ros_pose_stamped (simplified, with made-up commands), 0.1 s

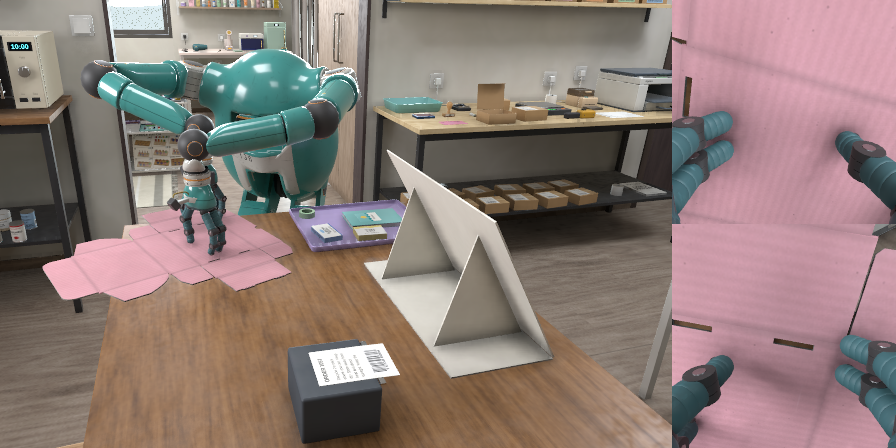R 443 -56 22, 6 -2 -100, -89 44 -6, 74, tips 0 -45 145, 12 47 146, -12 45 146. L 579 7 19, 1 1 -100, -45 -89 -1, 73, tips 0 46 145, 12 -44 146, -12 -44 146. Base. Camera 1648 544 545, -91 -18 -38, -20 98 2
right_pose: {position: {x: 0.4435, y: -0.0557, z: 0.0225}, orientation: {x: -0.527, y: 0.850, z: -0.024, w: 0.023}}
right_gripper: {position: 0.0739}
right_thumb: {thumb_x: 0.0000, thumb_y: -0.0450, thumb_z: 0.1453}
right_index: {index_x: 0.0115, index_y: 0.0472, index_z: 0.1463}
right_middle: {middle_x: -0.0115, middle_y: 0.0448, middle_z: 0.1465}
left_pose: {position: {x: 0.5785, y: 0.0069, z: 0.0191}, orientation: {x: -0.973, y: 0.230, z: -0.004, w: 0.005}}
left_gripper: {position: 0.0729}
left_thumb: {thumb_x: 0.0000, thumb_y: 0.0459, thumb_z: 0.1454}
left_index: {index_x: 0.0115, index_y: -0.0440, index_z: 0.1464}
left_middle: {middle_x: -0.0115, middle_y: -0.0443, middle_z: 0.1464}
base: {forward: 0.0000, left: 0.0000, turn_left: 0.000}

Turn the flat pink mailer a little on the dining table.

right_pose: {position: {x: 0.4538, y: -0.0736, z: 0.0189}, orientation: {x: -0.570, y: 0.820, z: -0.031, w: 0.028}}
right_gripper: {position: 0.0711}
right_thumb: {thumb_x: 0.0000, thumb_y: -0.0458, thumb_z: 0.1455}
right_index: {index_x: 0.0115, index_y: 0.0420, index_z: 0.1473}
right_middle: {middle_x: -0.0115, middle_y: 0.0436, middle_z: 0.1460}
left_pose: {position: {x: 0.5810, y: 0.0045, z: 0.0161}, orientation: {x: -0.984, y: 0.179, z: -0.004, w: 0.009}}
left_gripper: {position: 0.0725}
left_thumb: {thumb_x: 0.0000, thumb_y: 0.0458, thumb_z: 0.1454}
left_index: {index_x: 0.0115, index_y: -0.0442, index_z: 0.1465}
left_middle: {middle_x: -0.0115, middle_y: -0.0442, middle_z: 0.1465}
base: {forward: -0.0002, left: 0.0001, turn_left: 0.000}
